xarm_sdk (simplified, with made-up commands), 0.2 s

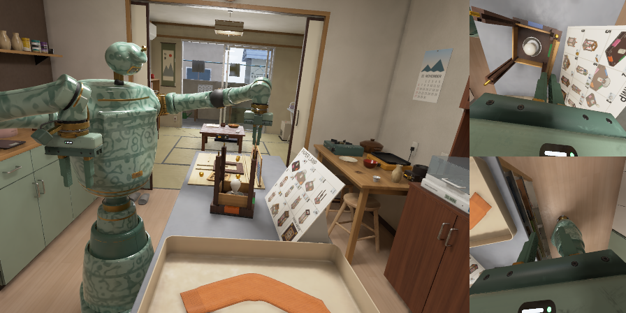R 419 -418 1120, 0 0 -100, -86 -51 0, 40. L 618 201 1142, 1 -1 -100, 93 38 1, 5. Base. Camera 1032 -777 1405, -44 85 -30, 87 48 7
right.set_servo_cartesian([419.3, -418.2, 1120.2, -180.0, 0.1, -59.1])
right.set_gripper_position(311)
left.set_servo_cartesian([618.5, 200.6, 1142.5, 179.7, 0.9, 112.1])
left.set_gripper_position(41)
base.move(0.0, 0.0, 0.0)

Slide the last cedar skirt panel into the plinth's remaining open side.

left.set_servo_cartesian([619.1, 200.5, 1136.9, 179.6, 0.9, 112.1])
left.set_gripper_position(46)
base.move(0.0, -0.2, 0.0)
